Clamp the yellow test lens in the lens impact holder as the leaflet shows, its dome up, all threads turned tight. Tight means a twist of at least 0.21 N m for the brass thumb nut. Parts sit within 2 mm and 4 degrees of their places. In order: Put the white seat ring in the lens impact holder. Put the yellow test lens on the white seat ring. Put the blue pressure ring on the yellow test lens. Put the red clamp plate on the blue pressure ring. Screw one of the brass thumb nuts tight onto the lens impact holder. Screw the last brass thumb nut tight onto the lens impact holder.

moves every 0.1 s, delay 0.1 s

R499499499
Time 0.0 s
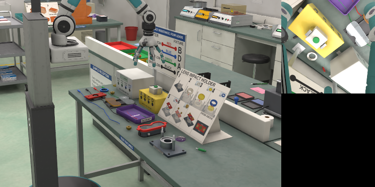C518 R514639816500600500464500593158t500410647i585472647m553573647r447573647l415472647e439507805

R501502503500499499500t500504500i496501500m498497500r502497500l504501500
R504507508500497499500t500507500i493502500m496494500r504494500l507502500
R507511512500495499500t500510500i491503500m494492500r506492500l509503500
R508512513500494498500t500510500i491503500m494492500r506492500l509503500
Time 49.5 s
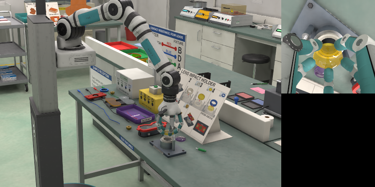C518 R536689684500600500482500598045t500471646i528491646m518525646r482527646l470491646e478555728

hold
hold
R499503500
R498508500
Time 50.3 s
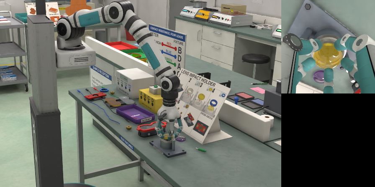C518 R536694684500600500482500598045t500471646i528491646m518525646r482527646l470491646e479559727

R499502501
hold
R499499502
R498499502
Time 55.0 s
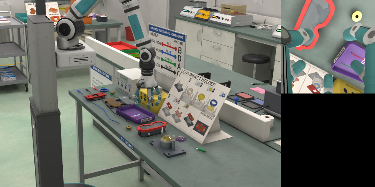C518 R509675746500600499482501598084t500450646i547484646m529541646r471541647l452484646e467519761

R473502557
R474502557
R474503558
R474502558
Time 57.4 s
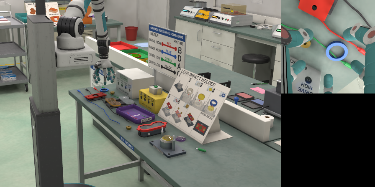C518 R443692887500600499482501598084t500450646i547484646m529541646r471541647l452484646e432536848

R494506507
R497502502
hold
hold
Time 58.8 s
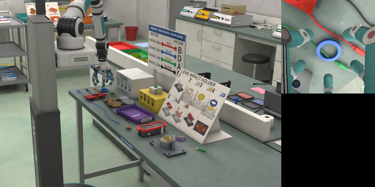C518 R443698892500600500482500598079t500453646i545485646m528539646r472539647l455485647e432542852

R504525510501500500500t500505500i495502500m497496500r503496500l505502500
R502522505t500501500i498500500m499498500r501498500l502500500
R500515501t500505499i493502499m496494499r504494499l507502499
R500507499t500501500i498500500m499498500r501498500l502500500
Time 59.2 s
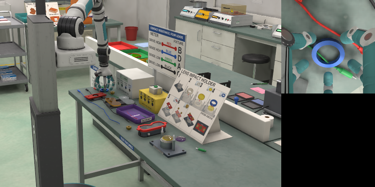C518 R444707895500600500482500598070t500457646i540487646m525535646r475535646l459487646e433551856

Rt500503499i496501499m498497499r502497499l504501499
Rt500499500i501500500m501501500r499501500l499500500
R499499499m501501501
Rt500500501i500500501m500500501r500500501l500500501
Rt500503501i497501501m498497501r502497501l503501501
Rt500504500i496501500m497496500l504501500
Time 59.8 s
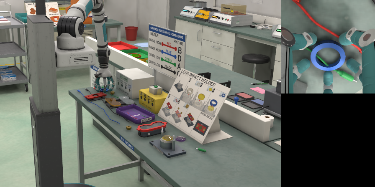C518 R444708895500600500482500598065t500459647i538488647m524533647r476533647l462487647e433551856

Rt500505500i495502500m497496500r503496500l505502500
Rt500505500i495502500m497495500r504495500l505502500
Rt500505500i495502500m497496500r504495500l505502500
Rt500505500i498501500m498498500r503495500l502501500
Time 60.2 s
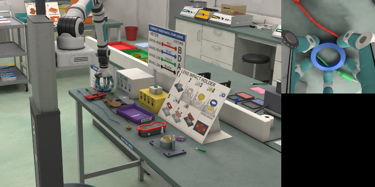C518 R444708895500600500482500598054t500465647i533489647m521529647r480528647l466489647e433551856

Rt500502500i497501499m498497499r502497499l503501499
Rt500505498i492503497m495493497r505493497l508502497
Rt500508497i487504495m492489495r508489495l513504495
R500497498t500509496i487504495m492488495r508489494l513504495
R502489496m492489495
R505479493500501500500
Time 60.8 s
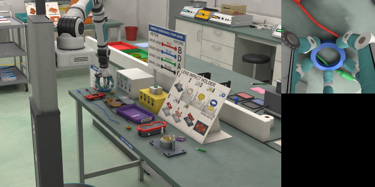C518 R444706895500600500482500598051t500466646i532489647m520527647r481527647l467490646e434550856

R508465488500502500500
R512455481500503500500
R517453471500504500500
R521458461500505500500
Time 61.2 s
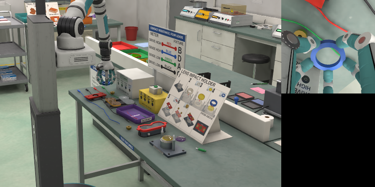C518 R450689887500600501486499599051t500466646i532489646m520527647r481527646l467490646e435534845

R523468452500505500500
R525480445499505500500
R526490442499505500500
R526495441499505500500
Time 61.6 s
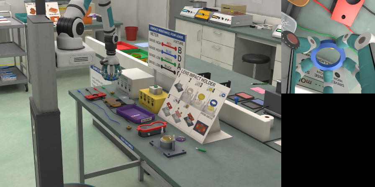C518 R460680864500600501494499600051t500466646i532489646m520527647r481527646l467490646e442522831

R525498440499505500500
R525499440500505500500
R525498440500505499500
R525498439499504499500
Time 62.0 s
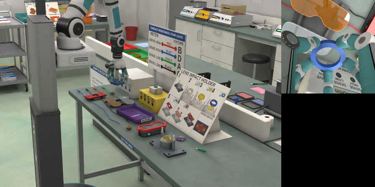C518 R471679839500600501501499600051t500466646i532489646m520527646r481527646l467490646e452518818

R525499440499504500500
R526499440499505500500
R526498440499505499500i488506495m493489496r507490496l513503496
R526498439499505499500
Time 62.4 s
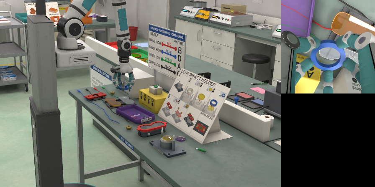C518 R482678813500600501508499600051t500466646i532489646m520527647r481527646l468490646e461517802

R526499439500505500500
R526499439500505500500
R526499440499505499500
R526499440499505499500
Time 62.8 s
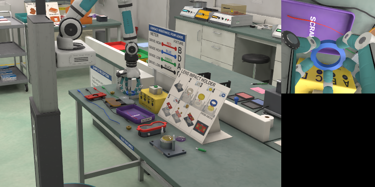C518 R493678787500600501515499599051t500466646i532490646m520528647r480527647l468489647e467517783

R526499440499505500500
R526498439499504500500
R526498439499504500500
R526499440499505500500
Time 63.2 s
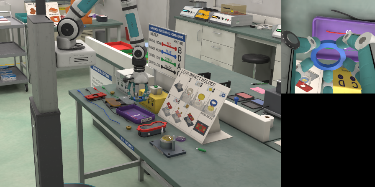C518 R504677762500600502522498598051t500466646i532490646m520528647r480527647l468489647e469519767

R527499440499505500500
R527499440499505499500
R526498440498505499500
R525498440499505500500
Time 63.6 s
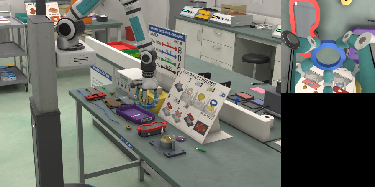C518 R514677739500600502529499596051t500466646i532490646m520528647r480527647l468489647e470523757

R526498441499505500500
R525499441499505500500
R525499441499504500500
R524501442499504500500
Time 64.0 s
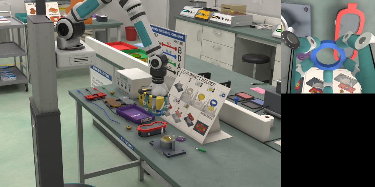C518 R527677710499600501536499593051t500466646i532490646m520528647r480527647l468489647e473534741

R522505446499505499500i488504495m494488495l513503495
R518510453499505499500
R512516464
R507520475499502500500
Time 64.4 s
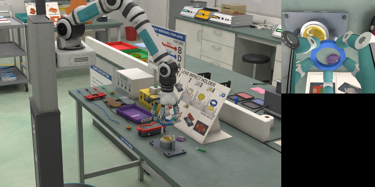C518 R535681689499600501541499591051t500466646i532489646m520527647r481527647l468489647e476547731

R503518485499502499500
R501513493
R500506498
R499502500500500500500
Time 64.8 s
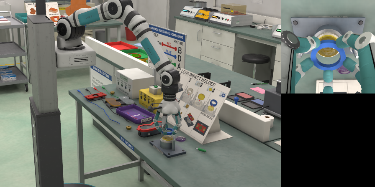C518 R536688684500600500543500590051t500466646i532489646m520527647r481527647l468489646e478554728

hold
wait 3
R498498501
R498498502
hold
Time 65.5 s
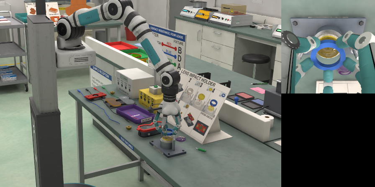C518 R536688684500600501543500590051t500466646i532489646m520527647r481527647l468489646e478554728

hold
hold
R499504501
R500509501
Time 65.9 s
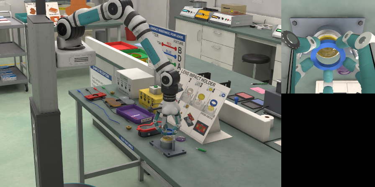C518 R536688685500600501543500590051t500466646i532489646m520527647r481527647l468489646e478554728

R500511500
R500509500
R499507501
R499504501
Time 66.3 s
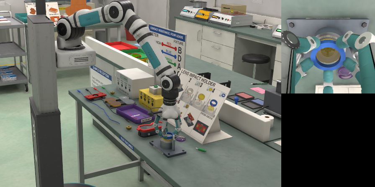C518 R536693685500600501543500590051t500466646i532489646m520527647r481527647l468489646e479558727

R500501501
R500500501
R498501502
R496501502
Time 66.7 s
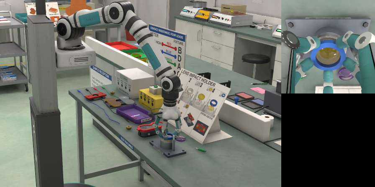C518 R537694685500600500543500590051t500466646i532489646m520527647r481527647l468490646e479558727

R496500501
R496501499i488506496m493489495r508491496l513502495
R498501498
R501501498
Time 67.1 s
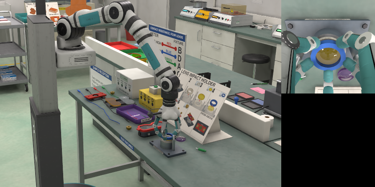C518 R536694685500600500543500590051t500466646i533489646m521527647r481527647l468490646e479559727

R502499500
R501499503
R498500503
R496500501
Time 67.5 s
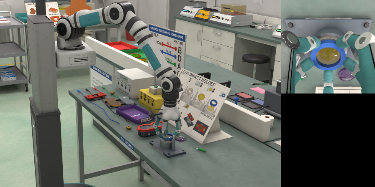C518 R537694685500600500543500590051t500466646i533489646m521527647r481527647l468489646e479559727

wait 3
Rt500504499i494503498m496494498r503495498l506501498
Rt500501500i499500500m500499500r500499500l501500500
Rt500499500i501500500m501500500r500501500l499500500
Rm501500500r500501500
Rt500499500i501500500m500501500
Rt500499500i501500500m501501500r499501500l499499500
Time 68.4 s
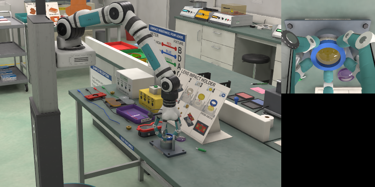C518 R536694685500600501543500590055t500464646i534489647m522529647r480529647l466489646e479559727

Rt500495500i505498500m503504500r497504500l495498500
Rt500491500i508497500m505507500r494508500l491497500
Rt500489500i510497500m506509500r493509500l490497500
Rt500492500i508497500r494507500l492497500
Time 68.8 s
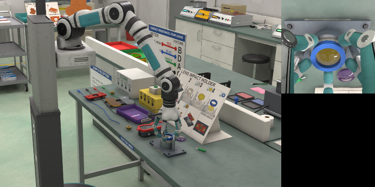C518 R536695685500600501543500590068t500457647i540487647m525534647r476534647l460487647e479559727

hold
hold
Ri501500500
hold
hold
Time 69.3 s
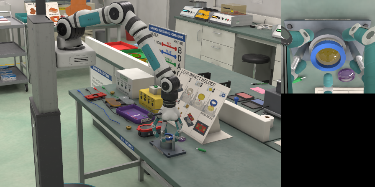C518 R536695685500600501543500590081t500451647i546485647m529539647r471539647l454485647e479559727

R499498500
R499493500
R499483500500501500500
R497470503
R493457510500502500500
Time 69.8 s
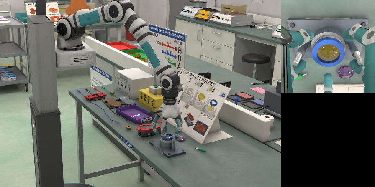C518 R536688685500600501544500590081t500451647i546485647m529539647r471539647l454485647e478554728

R487457524500504500500
R479467541500504500500
R473481553500504500500
R471493558500504500500
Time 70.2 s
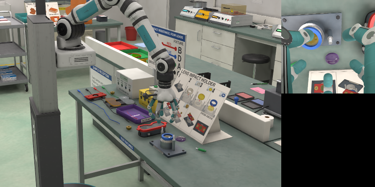C518 R528674701500600500549500587081t500451647i546485647m529539647r471539647l454485647e472535738

R471500559501504500500
R471502559501504500500
R470502559500504501500
R470502559500504501500
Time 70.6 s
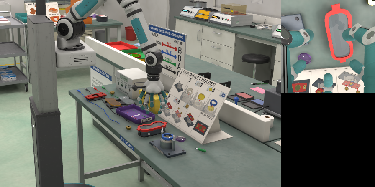C518 R516675726500600500554500584081t500451647i546485647m529539647r471539647l454485647e469525750

R471502559501504500500
R471503559501504500500
R471503558501504500500
R471502558501504500500
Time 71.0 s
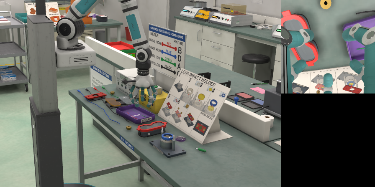C518 R504676752500600500560500580081t500451647i546485647m529539647r471539647l454485647e467519762

R470502558501504500500
R470502559501504500500
R471502559501504500500
R471502558501504501500
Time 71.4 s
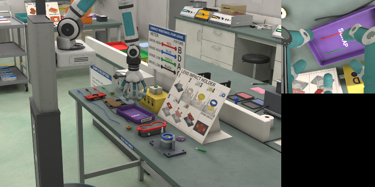C518 R491677778501600500565500576081t500451647i546485647m529539647r471539647l454485647e466516778

R471502558501504501500
R472502558501504500500
R472502558500503500500
R472502559500503500500
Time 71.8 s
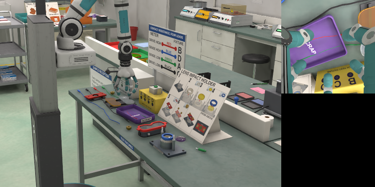C518 R479679803500600499569500573081t500451647i546485647m529539647r471539647l454485647e462516797

R471503559501504500500
R471503559501504500500
R470503558501504500500
R469504557501504500500
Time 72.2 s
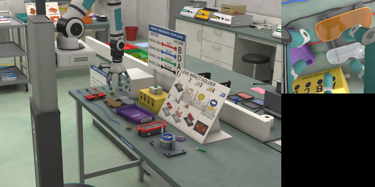C518 R467680829501600499573500568081t500451647i546485647m529539647r471539647l454485647e452517816

R466507555501504501500
R463510553501504501500
R461512548501504500500
R461513542501504500500
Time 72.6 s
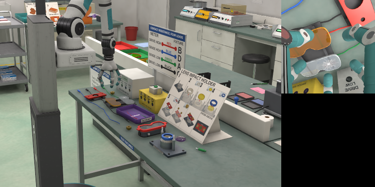C518 R451684851501600499577500563081t500451647i546485647m529539647r471539647l454485647e440522832

R465513535501503501500
R470512527501502501500
R477509520
R484506513501501500500
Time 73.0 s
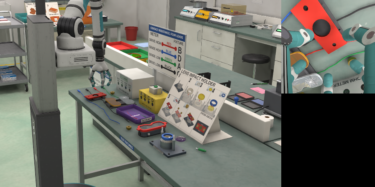C518 R438689864501600499579500561081t500451647i546485647m529539647r471539647l454485647e431527841

R490503507
hold
R499500500501500501500
hold
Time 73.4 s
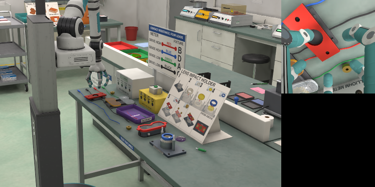C518 R436690866500600500580500560081t500451647i546485647m529539647r471539647l454485647e429529843

hold
hold
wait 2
R501499498
hold
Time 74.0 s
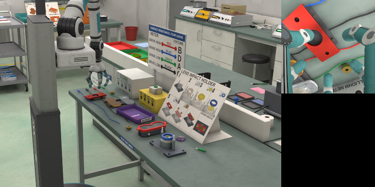C518 R436691866500600500580500560081t500451647i546485647m529539647r471539647l454485647e430529843

hold
hold
R505505499i499500500m499499500r501499500
R511511499t500504499i494502498m496495498r504495498l505502499
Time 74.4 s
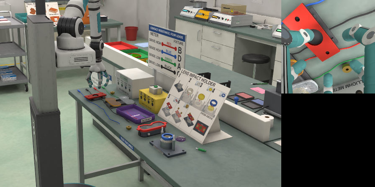C518 R437691866500600500580500560081t500451647i546485647m528539647r471539647l454485647e431529843

R515517499t500501500i498501500m499498500r501498500l501501500
R516522499t500501500i498501500m498498500r502498500l502501500
R513523499t500505499i494502499m496495499r504495499l506502499
R508521499t500501500i501500500m500501500r500501500l501500500
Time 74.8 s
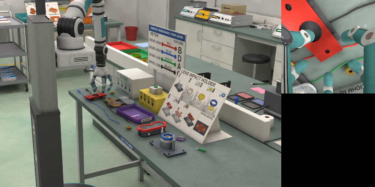C518 R443700866500600500580500560072t500454646i542486646m525535646r474535646l457486646e437538848

R503515499i502499500
R501510499i503499501
R500505499r499501500
hold
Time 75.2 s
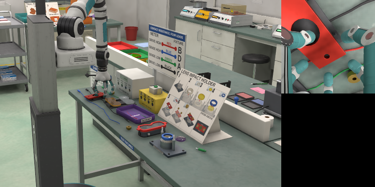C518 R444706866500600500580500560075t500454646i544486647m526537647r473537646l457486646e439542850

hold
Rt500501500i498501500m499498500r501499500l501500500
Rt500504500i495502500m497496500r503496500l504501500
hold
Rt500504500i495501500m497496500r503496500l504502500
Rt500504500i495501500m497496500r502496500l504502500
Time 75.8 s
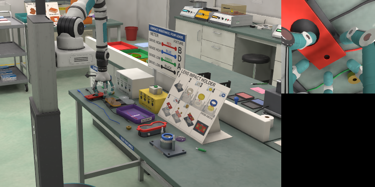C518 R444706866500600500580500560067t500458646i539488647m524534646r476534646l460487646e439542850

Rt500504500i495501500m497496500r502496500l504501500
Rt500499500i495502500m497496500r503496500l504501500
Ri495502500m497496500r503497500l504501500
Ri499500500m497496500r503497500l504501500
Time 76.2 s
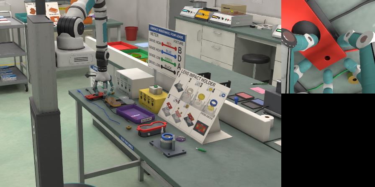C518 R444706866500600500580500560058t500460646i535489647m521529647r479529646l464488646e439542850

Rm497496500r503496500l499500500
Rm497496500
Rm497496500r502496500
Rm497496500r502496500
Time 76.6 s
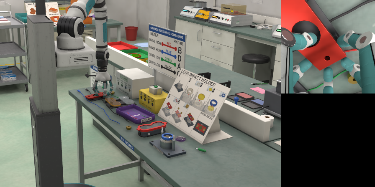C518 R444706866500600500580500560052t500458646i535489647m517524647r482525646l464488647e439542850

Rm497496500r503496500
Rm497496500r503496500
Rm497496500r503496500
Rm500499500r503496500
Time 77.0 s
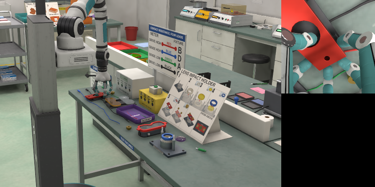C518 R444706866500600500580500560046t500458646i535489647m514520647r484521647l463488647e439542850

Rr503496500
Rr503496500
Rt500502499i495502498m497496498r502497498l504501499
Rt500508499i488504496m493490495r506492495l511503497
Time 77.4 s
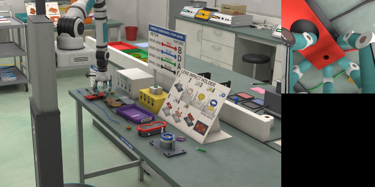C518 R444706866500600500580500560041t500458646i534489647m514519647r488517647l464488646e439542850

Rt500512497i482506493m489485491r509487491l517505494
Rt500513496i482506492r509486490l518506493
Rr508487492
R500497499i483505493m494487493r506487493
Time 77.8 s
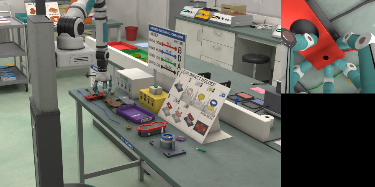C518 R444706866500600500580500560035t500460646i532490646m510516645r490516645l465489646e439542850

R502489498500499500500i483504493m495487493
R505479495500498500500
R510466489500495500500
R515458482500491500500
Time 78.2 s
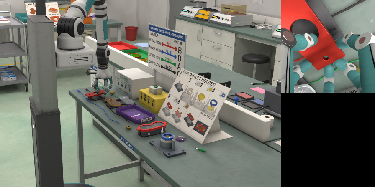C518 R447697864500600500577500563035t500460646i532490646m510516645r490516645l465489646e439535845

R521459470500488500500
R526467457499487500500m496487493r504487493l518505493
R528479448499487499500
R529489444499487499500
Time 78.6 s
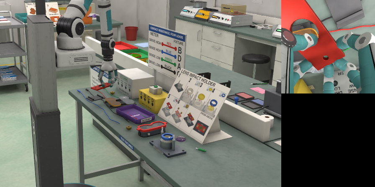C518 R457683847501600500564499577035t500460646i532490646m510516645r490516645l465489646e445521828

R528494443499487500500
R528496442499487500500
R528496441499487500500i483504493m497487494r503487494l518505493
R529496442499487500500
